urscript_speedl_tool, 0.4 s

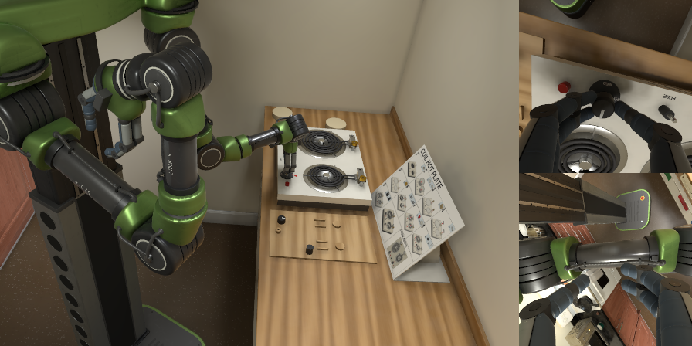R -237 452 657, -40 88 24, 75 47 -46, 40, tips 0 -29 145, 12 28 146, -12 28 146. L 178 1077 1423, 2 100 0, -13 0 99, 21, tips 0 19 145, 12 -19 146, -12 -20 146. Base. Camera 2049, 4 62 79, 100 -6 0

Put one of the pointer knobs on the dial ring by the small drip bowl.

speedl(in_tool([0.000, 0.000, 0.000, 0.00, 0.00, 0.00]), a=5) # right
rq_move(174) # right
set_thumb([0.000, 0.000, 0.000]) # right
set_index([0.000, 0.000, 0.000]) # right
set_middle([0.000, 0.000, 0.000]) # right
speedl(in_tool([0.001, 0.001, 0.019, 0.00, 0.00, 0.00]), a=5) # left
rq_move(242) # left
set_thumb([0.000, 0.000, 0.000]) # left
set_index([0.000, 0.000, 0.000]) # left
set_middle([0.000, 0.000, 0.000]) # left
set_base([0.000, 0.000, 0.000])
